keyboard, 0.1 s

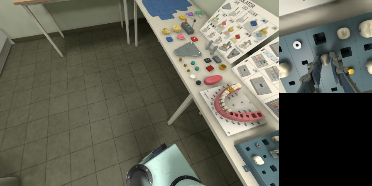R 606 555 17, 0 100 0, 96 0 29, 21. Base. Camera 615, 0 87 49, 100 0 0

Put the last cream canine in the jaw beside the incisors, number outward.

> r10 x5
